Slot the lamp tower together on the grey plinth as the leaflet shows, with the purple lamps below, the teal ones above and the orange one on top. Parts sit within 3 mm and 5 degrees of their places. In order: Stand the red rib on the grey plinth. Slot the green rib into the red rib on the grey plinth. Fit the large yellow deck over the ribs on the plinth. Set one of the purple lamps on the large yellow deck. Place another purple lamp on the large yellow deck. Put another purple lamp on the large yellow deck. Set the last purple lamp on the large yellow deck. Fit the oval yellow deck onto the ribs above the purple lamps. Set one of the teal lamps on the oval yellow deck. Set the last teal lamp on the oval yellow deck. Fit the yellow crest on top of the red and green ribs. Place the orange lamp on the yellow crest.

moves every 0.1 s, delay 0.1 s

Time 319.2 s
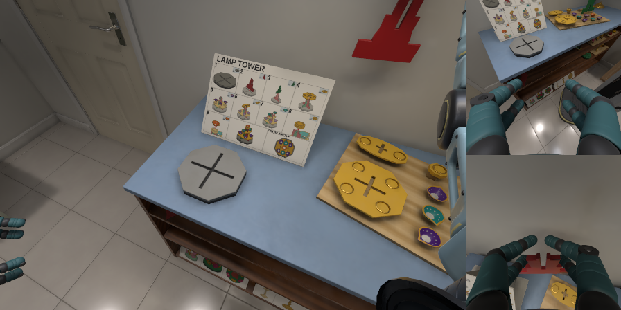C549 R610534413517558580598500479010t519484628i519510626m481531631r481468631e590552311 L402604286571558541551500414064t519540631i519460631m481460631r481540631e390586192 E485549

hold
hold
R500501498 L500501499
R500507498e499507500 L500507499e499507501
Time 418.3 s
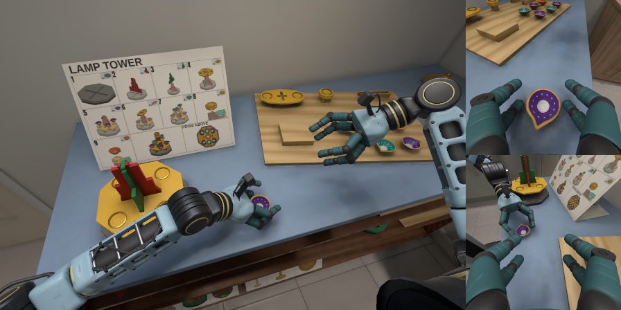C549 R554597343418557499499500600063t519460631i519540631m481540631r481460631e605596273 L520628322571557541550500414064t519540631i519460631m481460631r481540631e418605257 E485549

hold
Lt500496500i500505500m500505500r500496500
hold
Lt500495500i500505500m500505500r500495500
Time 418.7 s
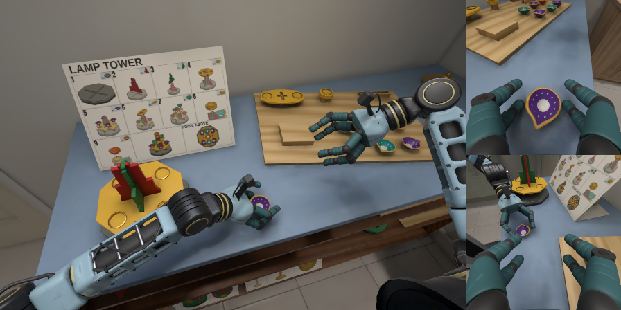C549 R554597343418557499499500600063t519460631i519540631m481540631r481460631e605596273 L520628322571557541550500414061t519538631i519461631m481462631r481538631e418605256 E485549

Lt500495500i500505500m500505500r500495500
Lt500499500i500501500m500501500r500499500
Lt500497499i500505499m500505499r500495499
Lt500498500i500503500m500503500r500497500
Lt500496499i500505499m500505499r500495499
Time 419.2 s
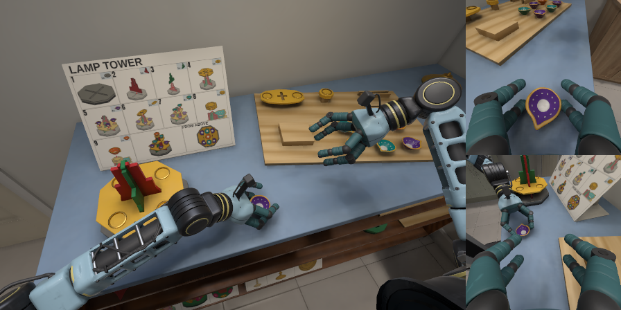C549 R554597343418557499499500600063t519460631i519540631m481540631r481460631e605596273 L520628322571557541550500414050t519533631i519467631m481467631r481533631e418605256 E485549

Lt500497500m500504500
Lt500500501i500499500m500501500r500499500
Lt500501500
L500500499i500498501
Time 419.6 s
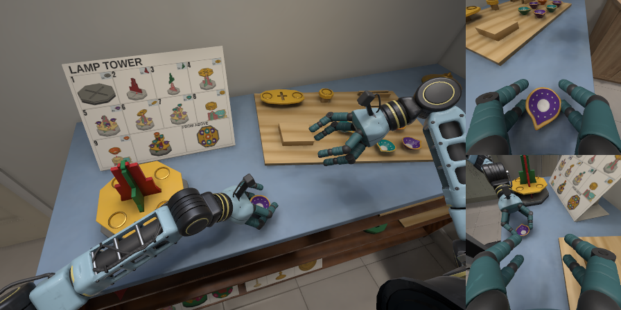C549 R554597343418557499499500600063t519460631i519540631m481540631r481460631e605596273 L520628322571557541550500414044t519530631i519470630m481468631r481532631e418605256 E485549

hold
hold
hold
L499498499r500498500
L499496499
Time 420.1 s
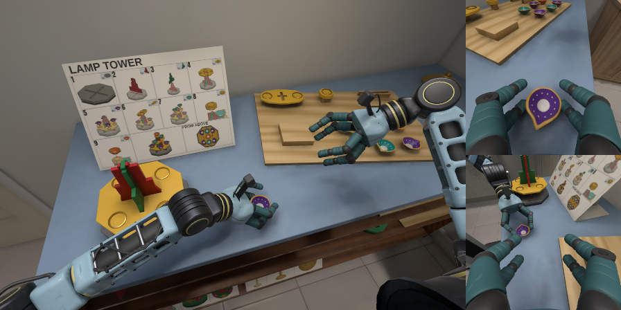C549 R554597343418557499499500600063t519460631i519540631m481540631r481460631e605596273 L520628322571557541550500414047t519531631i519468631m481468631r481532631e418605256 E485549

L499491499
L499484499
L499476499
L500470499m500502501e498492510
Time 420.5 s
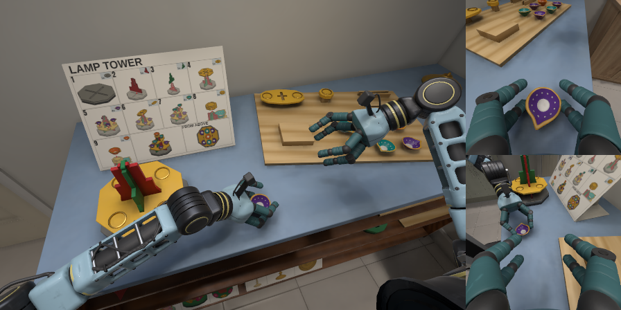C549 R554597343418557499499500600063t519460631i519540631m481540631r481460631e605596273 L520625322571557541550500414047t519531631i519468631m481468631r481532631e418604257 E485549

L500472499e499492510
L500477499m500502500e499493509
L500485498
hold
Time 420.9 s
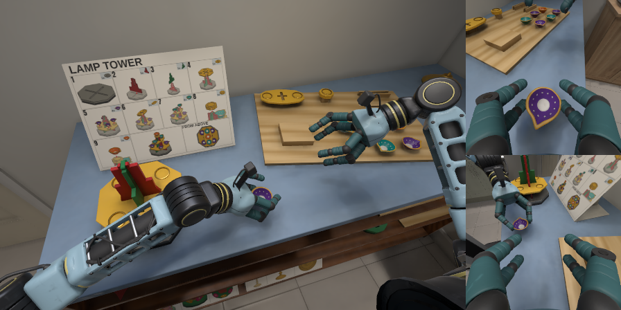C549 R554597343418557499499500600063t519460631i519540631m481540631r481460631e605596273 L520617322571557541550500414047t519531631i519468631m481468632r481532631e417602260 E485549

hold
L499499499
Lr500498499
Lm500502499
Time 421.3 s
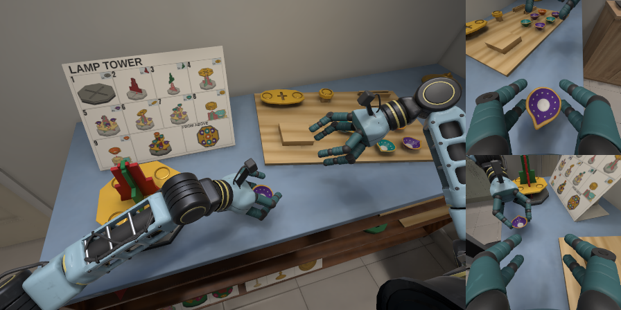C549 R554597343418557499499500600063t519460631i519540631m481540631r481460631e605596273 L520616322571557541550500414047t519531631i519468631m481468631r481532631e417602260 E485549

L496497499
L490493500500502500500
L479484501500505500500r500498500
L464474503500509500500
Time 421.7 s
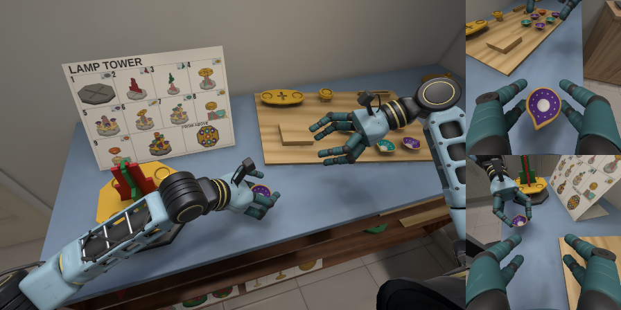C549 R554597343418557499499500600063t519460631i519540631m481540631r481460631e605595273 L518615322571557541550500413047t519531631i519468631m481468631r481532631e417601260 E485549

L452466504500512500500
L444460505500514500500
L441457505500515500500m500502500
L440455505500516500500
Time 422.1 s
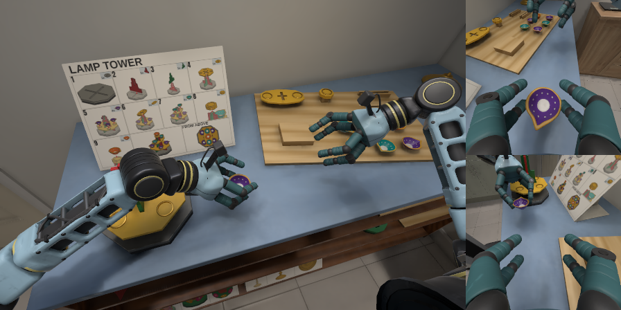C549 R554597343418557499499500600063t519460631i519540631m481540631r481460631e605596273 L501603324576558530537500407047t519531631i519468631m481468631r481532631e403592260 E485549

L439456505500516500500
L439456505500516500500
L437458505500517500500
L436460505500517499500
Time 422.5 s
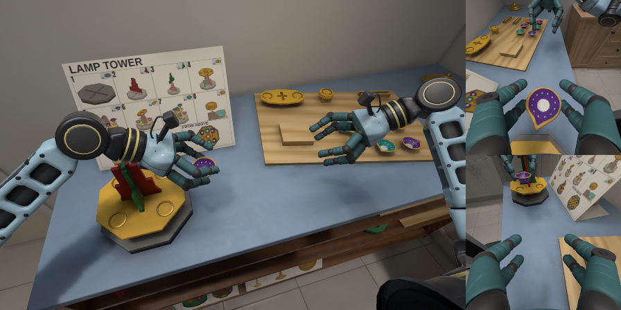C549 R554597343418557499499500600063t519460631i519540631m481540631r481460631e605596273 L482589326580558517520501402047t519531631i519468631m481468631r481532631e395584259 E485549

L434463505500517499500r500498500
L433466505500518499500
L432472505500518500500
L430480505500519500500
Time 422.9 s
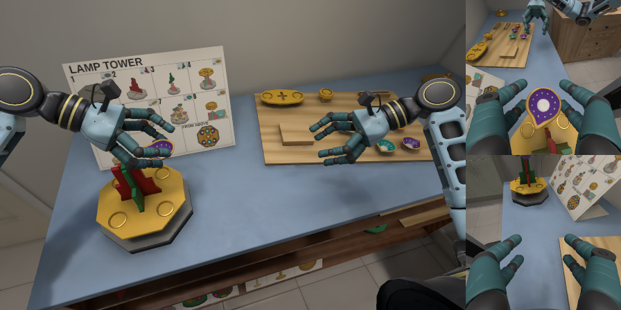C549 R554596343418557499499500600063t519460631i519540631m481540631r481460631e605596273 L461578328582557501501501400047t519531631i519468631m481468631r481532631e393577260 E485549

L432494505500518500500
L436511505500517500500
L446530504500514501500
L457546503500511501500
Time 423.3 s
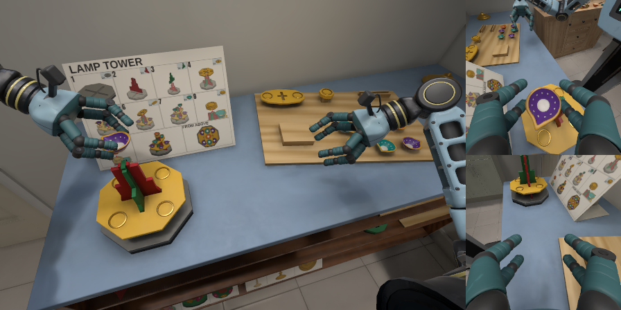C549 R554596343418557499499500600063t519460631i519540631m481540631r481460631e605596273 L440579330581557486483501402047t519531631i519468631m481468631r481532631e394572264 E485549

L469555501500508501500
L480558500m500503500
L489553499500503501500e506510501
L495545498r500497501
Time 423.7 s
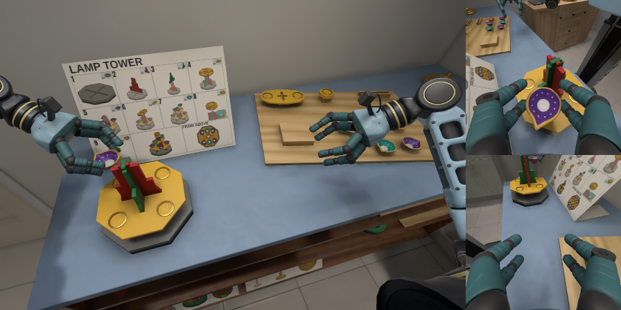C549 R554596343418557499499500600063t519460631i519540631m481540631r481460631e605596273 L432595330580557481476501403047t519531631i519468631m481468631r481532631e396574265 E485549

L498533498
L500525498m500502500
L500518499
L500512499r500497499
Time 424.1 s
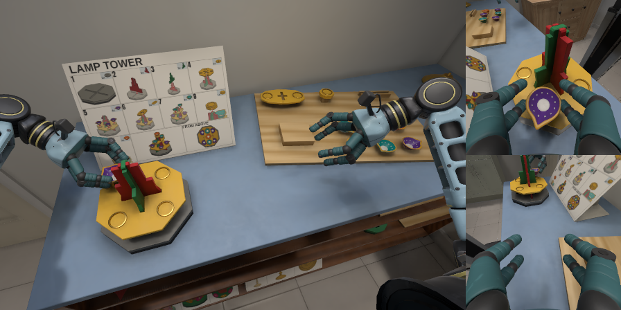C549 R554596343418557499499500600063t519460631i519540631m481540631r481460631e605596273 L431606330580557480475501403047t519531631i519468631m481468631r481532632e397577265 E485549

L500507499
Lr500498499
Lr500498499
hold
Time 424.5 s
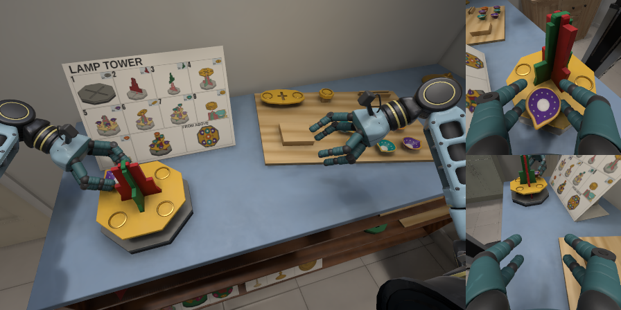C549 R554596343418557499499500600063t519460631i519540631m481540631r481460631e605596273 L431609330579557480475501403047t519531631i519468631m481468631r481531631e397578265 E485549

hold
L499502499
L500505499500501500500
L500505498
L500504498t500506501i500494500m500497500r500504500
